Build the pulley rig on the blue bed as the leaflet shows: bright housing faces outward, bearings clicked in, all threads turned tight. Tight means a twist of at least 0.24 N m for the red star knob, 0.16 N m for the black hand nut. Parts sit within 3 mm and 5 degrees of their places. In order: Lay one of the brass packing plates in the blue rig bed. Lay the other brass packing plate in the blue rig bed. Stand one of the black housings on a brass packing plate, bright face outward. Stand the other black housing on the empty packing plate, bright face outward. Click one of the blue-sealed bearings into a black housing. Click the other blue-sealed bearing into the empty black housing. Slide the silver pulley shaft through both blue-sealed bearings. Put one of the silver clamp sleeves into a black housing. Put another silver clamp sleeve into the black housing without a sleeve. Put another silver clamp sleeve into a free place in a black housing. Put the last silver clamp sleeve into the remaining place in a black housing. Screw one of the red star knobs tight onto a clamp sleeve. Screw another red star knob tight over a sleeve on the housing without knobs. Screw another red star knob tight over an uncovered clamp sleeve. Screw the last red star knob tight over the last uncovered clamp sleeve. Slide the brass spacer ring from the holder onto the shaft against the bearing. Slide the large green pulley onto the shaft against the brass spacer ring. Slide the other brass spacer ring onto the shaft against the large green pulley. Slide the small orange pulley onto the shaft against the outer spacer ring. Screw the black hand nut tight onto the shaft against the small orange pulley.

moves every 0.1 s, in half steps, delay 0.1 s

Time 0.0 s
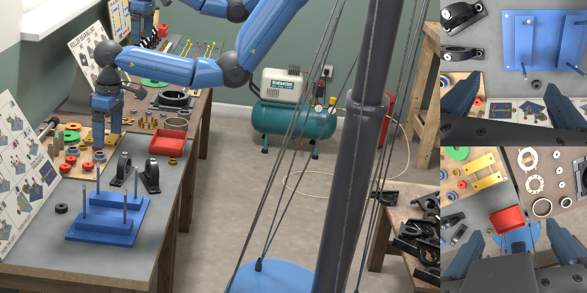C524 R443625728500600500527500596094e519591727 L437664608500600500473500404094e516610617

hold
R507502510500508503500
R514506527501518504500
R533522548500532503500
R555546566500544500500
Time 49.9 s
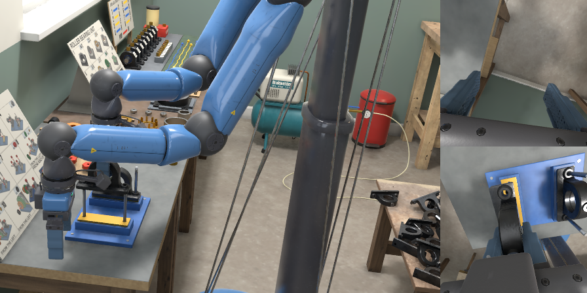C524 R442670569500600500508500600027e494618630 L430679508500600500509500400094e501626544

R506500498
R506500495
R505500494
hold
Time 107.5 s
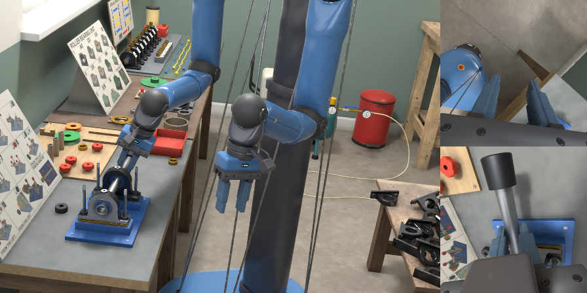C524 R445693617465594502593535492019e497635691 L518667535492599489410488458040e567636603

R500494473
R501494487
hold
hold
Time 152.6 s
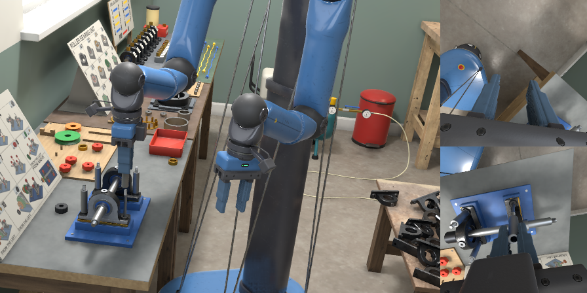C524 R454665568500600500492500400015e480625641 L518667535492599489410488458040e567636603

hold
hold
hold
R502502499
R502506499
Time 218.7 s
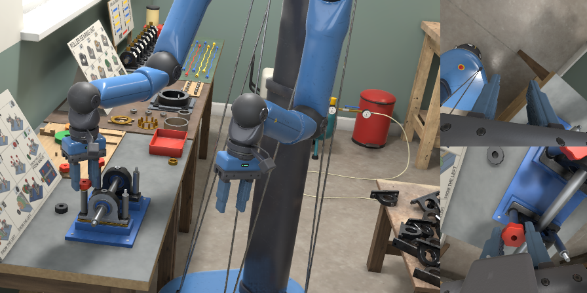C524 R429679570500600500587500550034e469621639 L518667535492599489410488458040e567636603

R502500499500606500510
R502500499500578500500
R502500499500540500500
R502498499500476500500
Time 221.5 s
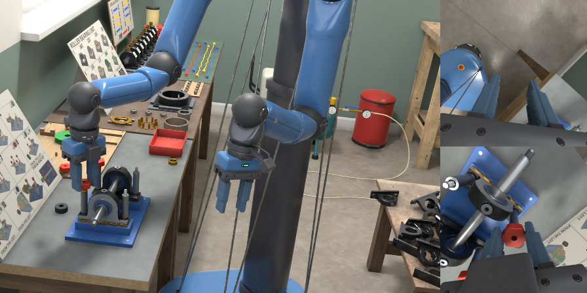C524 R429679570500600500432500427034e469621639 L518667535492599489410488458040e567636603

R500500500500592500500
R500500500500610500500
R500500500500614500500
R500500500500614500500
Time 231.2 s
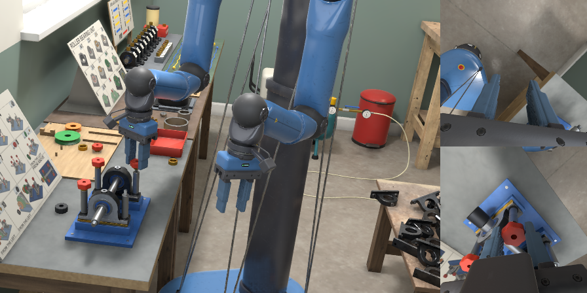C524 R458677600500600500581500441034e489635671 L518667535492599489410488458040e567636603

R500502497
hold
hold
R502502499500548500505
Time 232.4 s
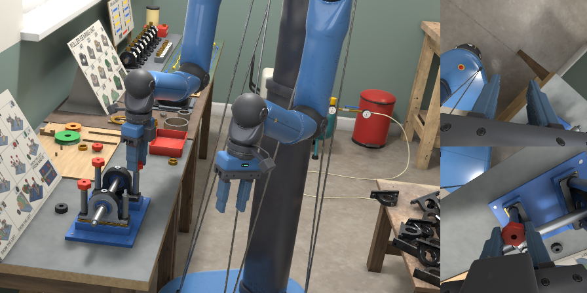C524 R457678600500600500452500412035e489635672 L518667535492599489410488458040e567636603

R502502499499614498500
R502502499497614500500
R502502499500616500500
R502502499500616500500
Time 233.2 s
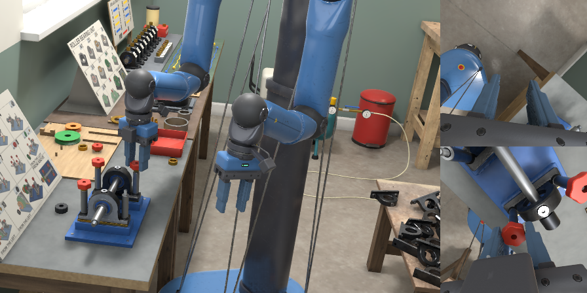C524 R458678600500600500421500562035e489635672 L518667535492599489410488458040e567636603

R502502499500614500500
R502502499500614500500
R502502499500616500500
R502502499500616500500
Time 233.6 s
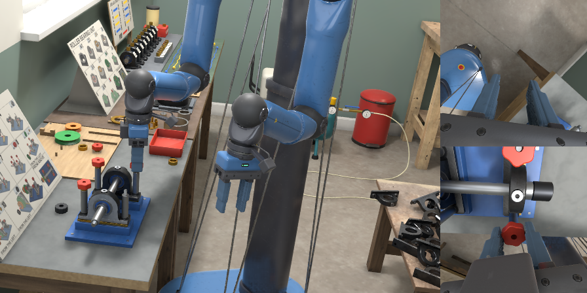C524 R458678600500600500496500600035e489635672 L518667535492599489410488458040e567636603

R502502499500614500500
R500502500500614500500
R500502500500614500500
R500502500500614500500
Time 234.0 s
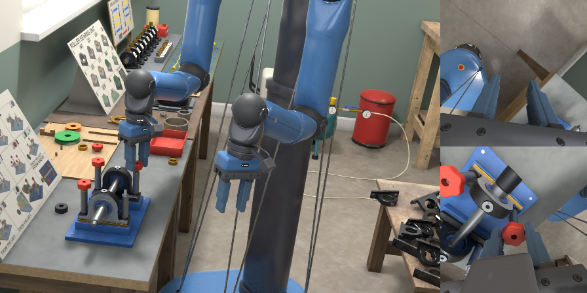C524 R458678600500600500573500568035e489635672 L518667535492599489410488458040e567636603

R500502500500610500510
R500502500500582500509
R502502499500540500500
R502502499500474500500
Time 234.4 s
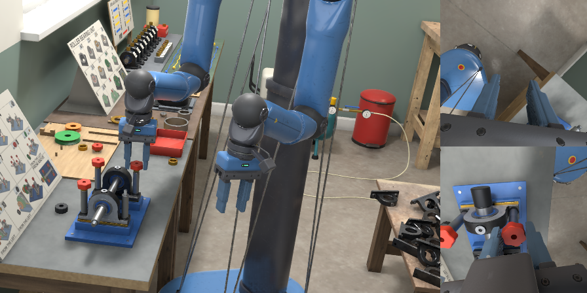C524 R457678600500600500600500499043e489635672 L518667535492599489410488458040e567636603

R500500500500416500500
R500498500500390500500
R501498502500386500500
R501500502500386500500
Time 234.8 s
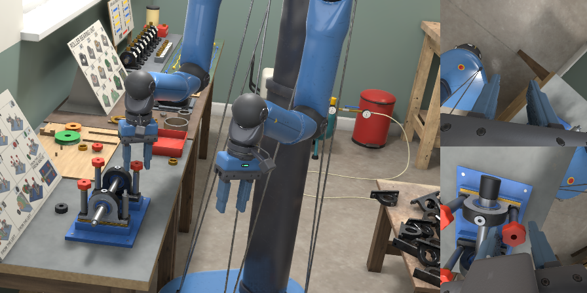C524 R458678599500600500589500545044e489635672 L518667535492599489410488458040e567636603

R500500500500388500500
R500500500500388500500
R500500500500388500500
R500500500500386500500
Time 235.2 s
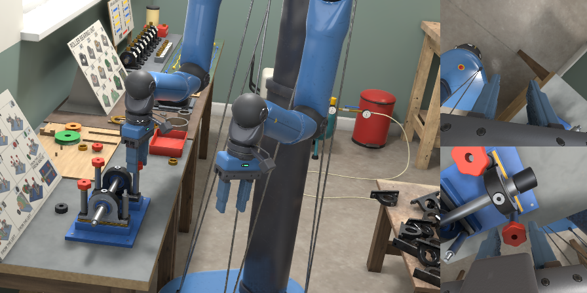C524 R458679600500600500523500597044e489635672 L518667535492599489410488458040e567636603

R500498500500386500500
R500498500500386500500
R501500502500388500500
R500500503500388500500
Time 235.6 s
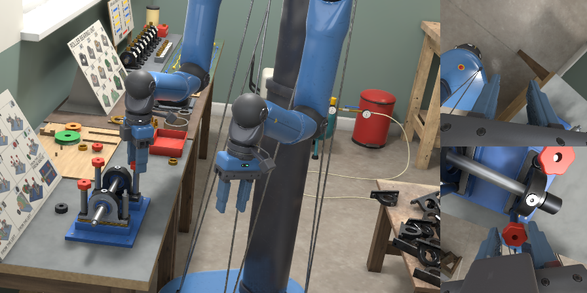C524 R458678600500600500441500581044e489635672 L518667535492599489410488458040e567636603

R498500501500388500500
R500500500500386500500
R500500500501386502500
R500500500501388502500
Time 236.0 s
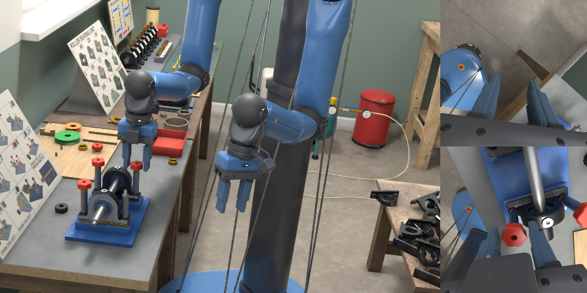C524 R458679600500600500400500507044e489635672 L518667535492599489410488458040e567636603

R500498500500388500500
R500498500500386500500
R500500500500386500500
R500500500500386500500
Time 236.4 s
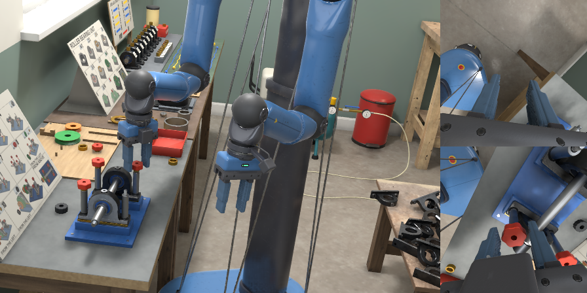C524 R458678600500600500430500429044e489635672 L518667535492599489410488458040e567636603

R500500500500386500500
R500500500500388500500
R500500500500388500500
R500500500500388500500
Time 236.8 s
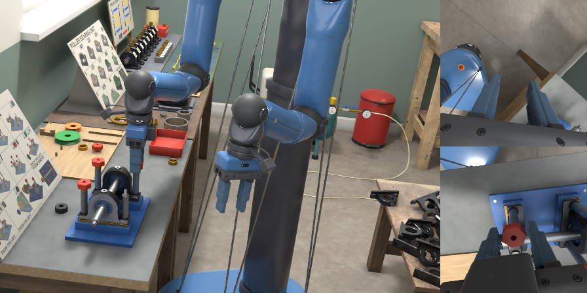C524 R458679600500600500509500400044e489635672 L518667535492599489410488458040e567636603

R501500502500392500487
R501498502500420500500
R500498500500454500500
R500500500500480500500
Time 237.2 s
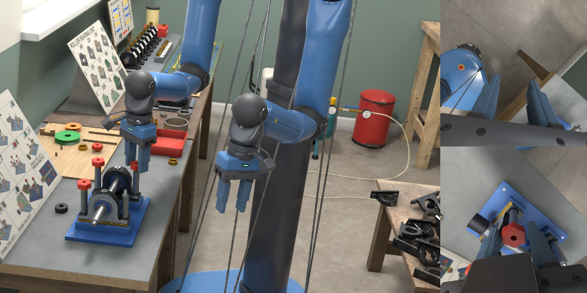C524 R458678600500600500575500434036e489635672 L518667535492599489410488458040e567636603

hold
R502500499500500500495
hold
hold
hold
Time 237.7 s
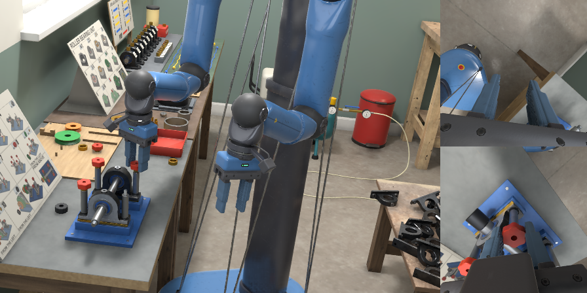C524 R458678600500600500581500441034e489635672 L518667535492599489410488458040e567636603

R502500499500548500500
R502500499500596500500
R502500499500612500500
R500500500500614500500
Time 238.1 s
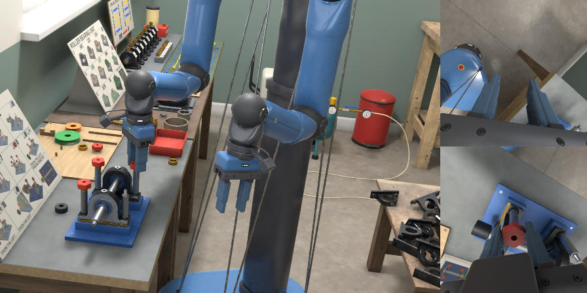C524 R458678600500600500546500411034e489635672 L518667535492599489410488458040e567636603

R500500500500616500500
R500500500500616500500
R500500500500614500500
R500500500500612500500
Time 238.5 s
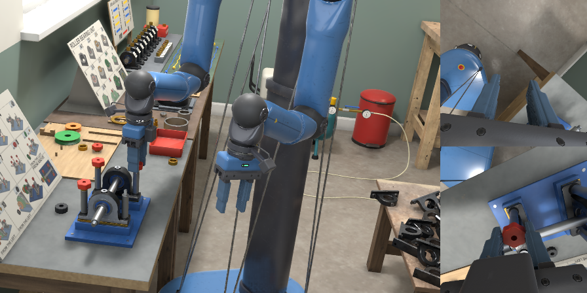C524 R458679600500600500461500408034e489635672 L518667535492599489410488458040e567636603

R500500500500612500500
R500500500500614500500
R500500500500614500500
R500500500500614500500
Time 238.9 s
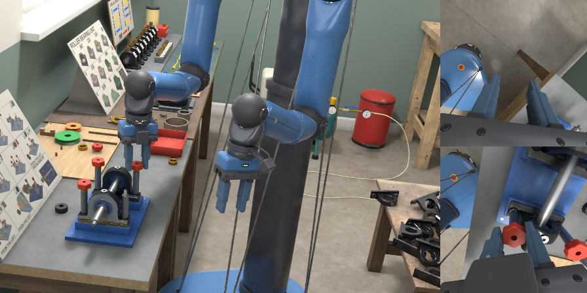C524 R458679600500600500405500470034e489635672 L518667535492599489410488458040e567636603

R500500500500614500500
R500500500500612500500
R501500502500612500500
R503500500500614500500
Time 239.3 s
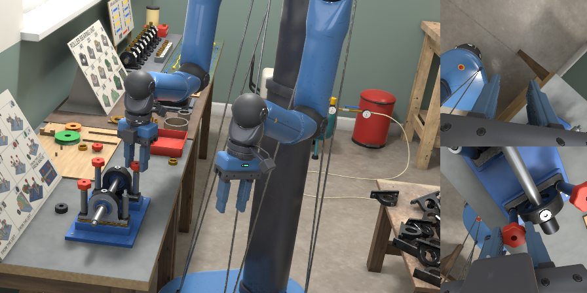C524 R457679600500600500415500553034e489635672 L518667535492599489410488458040e567636603

R503500500500614500500
R503500500500614500500
R502500499500614500500
R502500499500612500500
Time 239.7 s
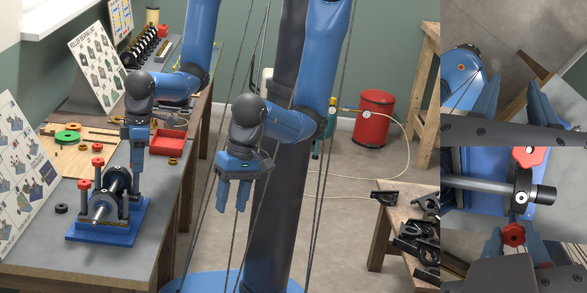C524 R457679600500600500486500599034e489635672 L518667535492599489410488458040e567636603

R502500499500612500500
R502500499500614500500
R502500499500614500500
R502500499500614500500
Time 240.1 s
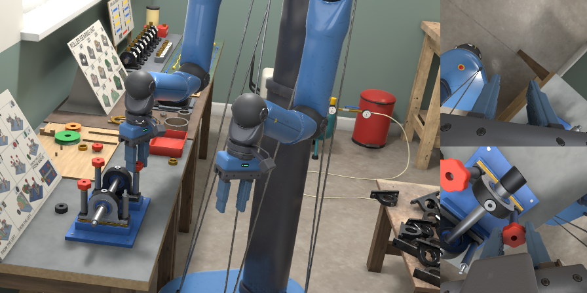C524 R457679600499600500566501575034e489635672 L518667535492599489410488458040e567636603

R502500499500612500500
R502500499500606500510
R502500499499580498500
R502500499499538498500
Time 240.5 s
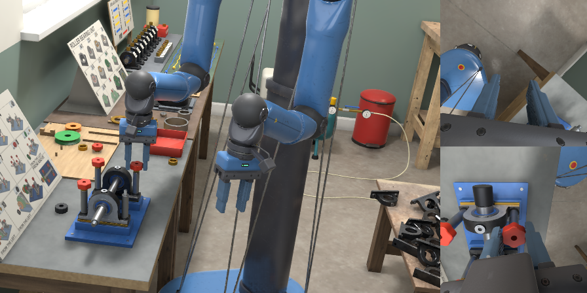C524 R457679600499600500600501504034e489635672 L518667535492599489410488458040e567636603

R502500499500472500500
R502500499500416500500
R500498500500392500500
R498498501500386500500
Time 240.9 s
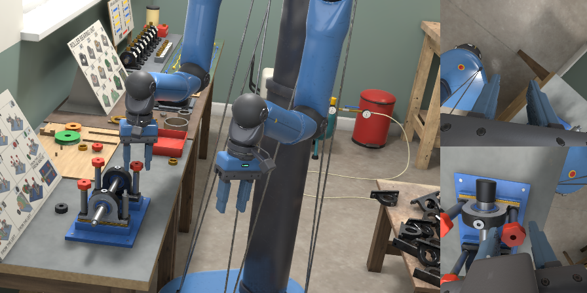C524 R458679600500600500594500535044e489635672 L518667535492599489410488458040e567636603

R500500500500386500500
R500500500500388500500
R500500500500388500500
R500500500500386500500
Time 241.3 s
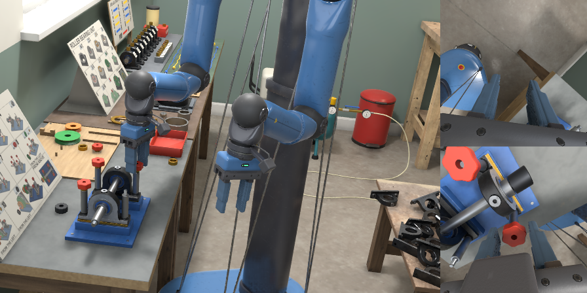C524 R458679600500600500534501594044e489635672 L518667535492599489410488458040e567636603

R500500500500386500500
R500500500500388500500
R500498500501388502500
R500498500501386502500
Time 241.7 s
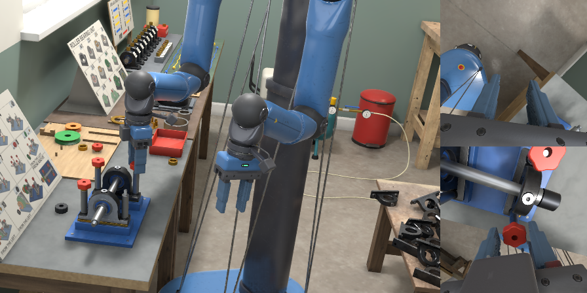C524 R458679600500600499450500587044e489635672 L518667535492599489410488458040e567636603

R500500500500386500500
R501500502500388500500
R501500502500388500500
R500500500500386500500
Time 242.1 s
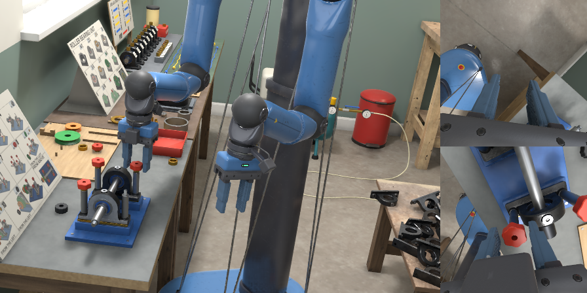C524 R458679600500600499402500518044e489635672 L518667535492599489410488458040e567636603

R500500500500386500500
R500498500501388502500
R500498500501388502500
R500500500500386500500
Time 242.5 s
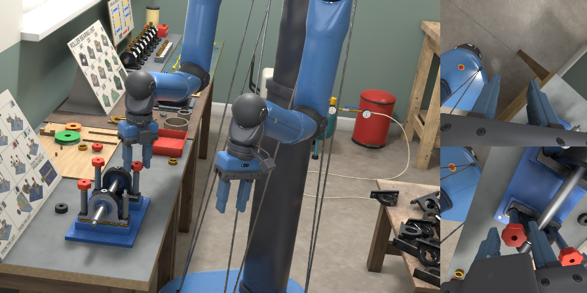C524 R458679600500600500422499437044e489635672 L518667535492599489410488458040e567636603

R500500500500386500500
R500500500500388500500
R500500500500386500500
R501500502500386500500
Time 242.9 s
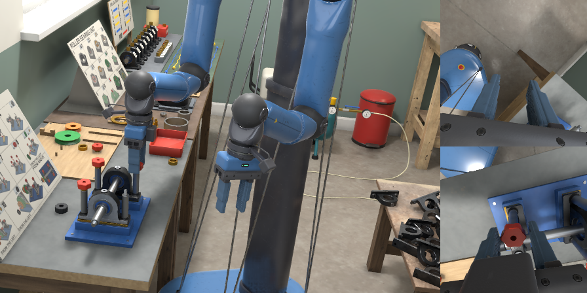C524 R458679600500600500498500400044e489635672 L518667535492599489410488458040e567636603

R501500502500388500500
R500500500500394500486
R500498500500422500500
R500498500500454500500
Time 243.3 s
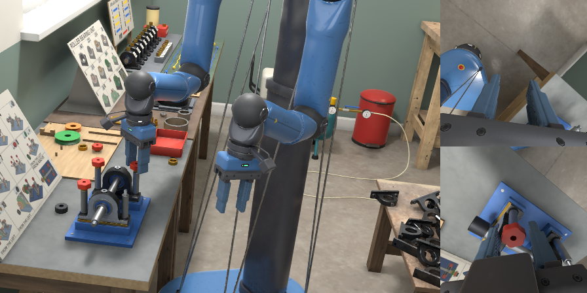C524 R458679600500600500571500430044e489635672 L518667535492599489410488458040e567636603

R500500500500478500500
hold
hold
hold
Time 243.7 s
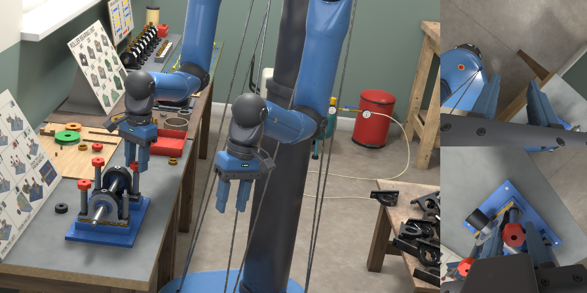C524 R457679600500600500581500441035e489635672 L518667535492599489410488458040e567636603

R502500499500500500495
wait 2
R502500499500550500500
R502500499500598500500
R502500499500612500500
R502500499500614500500
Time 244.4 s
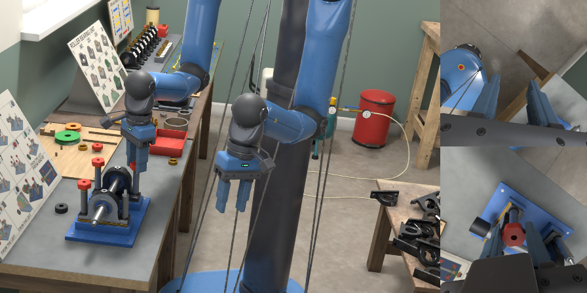C524 R457679600500600500555500416035e489635672 L518667535492599489410488458040e567636603

R502500499498614501500
R502500499498614501500
R502500499500616500500
R502500499500616500500
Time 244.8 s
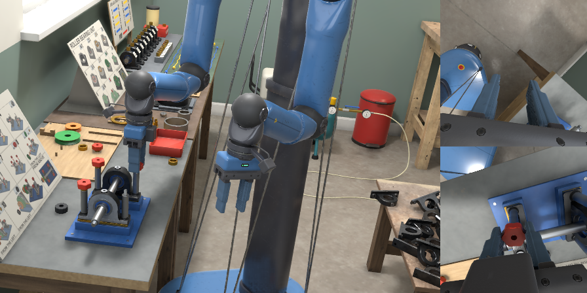C524 R457679600500600500473500404035e489635672 L518667535492599489410488458040e567636603

R502500499500614500500
R502500499500614500500
R502500499498616501500
R502500499498616501500
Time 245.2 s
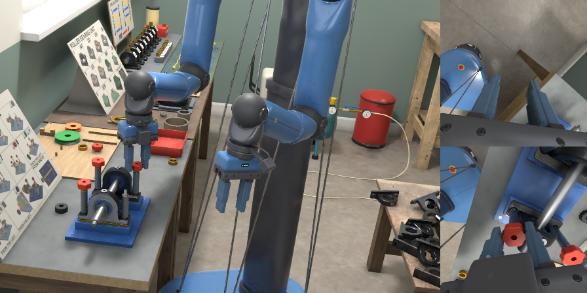C524 R457679600500600500409500459035e489635672 L518667535492599489410488458040e567636603

R502500499500614500500
R502500499500614500500
R502500499498616501500
R502500499500616500500
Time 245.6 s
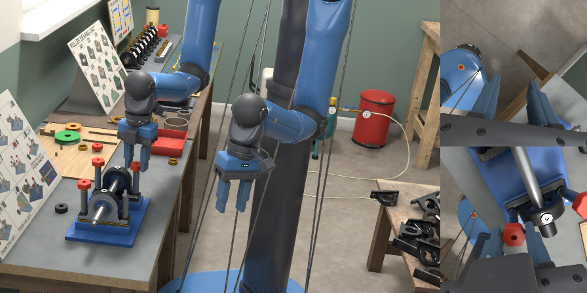C524 R457679600500600500410500543035e489635672 L518667535492599489410488458040e567636603

R502500499500614500500
R502500499500614500500
R502500499500616500500
R502500499500616500500
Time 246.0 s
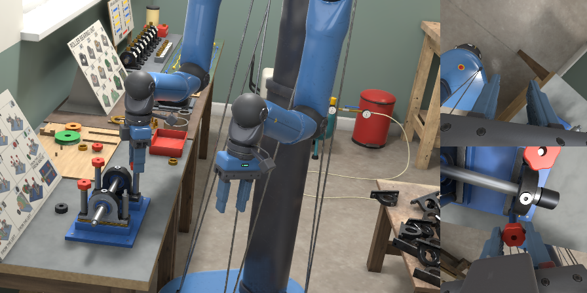C524 R457679600500600500474500597035e489635672 L518667535492599489410488458040e567636603

R502500499500614500500
R502500499500614500500
R502500499500616500500
R502500499500616500500
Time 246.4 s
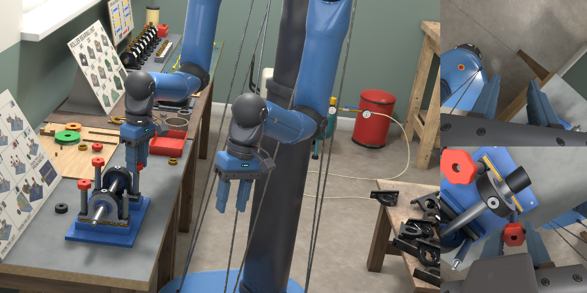C524 R457679600500600500557500582035e489635672 L518667535492599489410488458040e567636603

R502500499500614500500
R502500499500608500510
R502500499500580500509
R502500499500540500500
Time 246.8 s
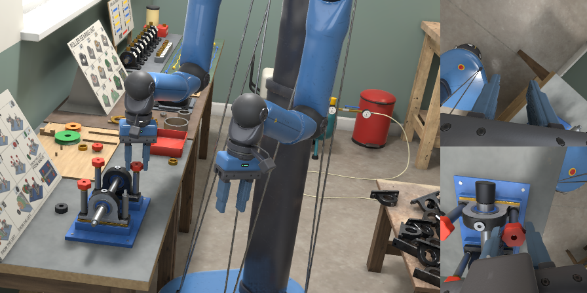C524 R457679600500600500599500512035e489635672 L518667535492599489410488458040e567636603

R502500499500476500500
R502500499500418500500
R500500500500392500500
R500500500500386500500
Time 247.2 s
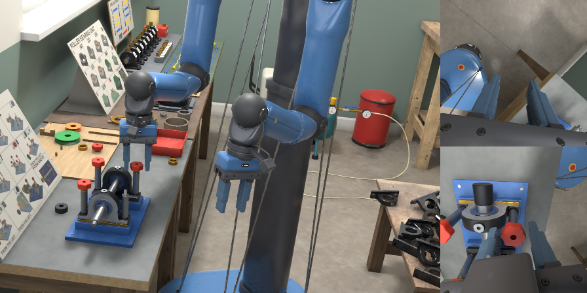C524 R458679600500600500597500525044e489635672 L518667535492599489410488458040e567636603

R498500501500386500500
R498498501500388500500
R500498500500388500500
R500500500500386500500
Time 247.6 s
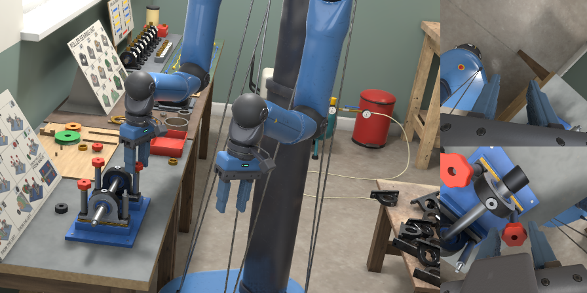C524 R457679600500600500544500590044e489635672 L518667535492599489410488458040e567636603

R500500500500386500500
R501500502500388500500
R501500502500388500500
R500500500500386500500
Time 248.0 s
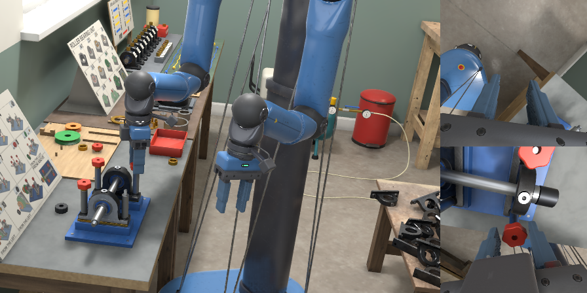C524 R458679600500600500460500592044e489635672 L518667535492599489410488458040e567636603

R500498500500386500500
R500498500500388500500
R500500500500388500500
R500500500501386502500
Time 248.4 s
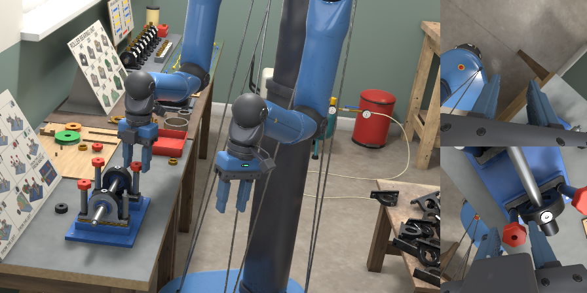C524 R458679600500600500404500529044e489635672 L518667535492599489410488458040e567636603

R500500500501386502500
R500500500500388500500
R500500500500388500500
R500500500500386500500
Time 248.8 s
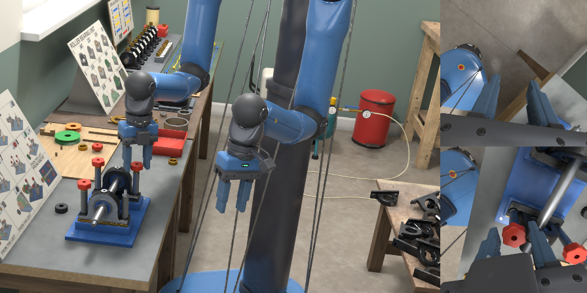C524 R458679600500600500416500446044e489635672 L518667535492599489410488458040e567636603

R501498502500386500500
R500498500500386500500
R500500500500388500500
R500500500500388500500
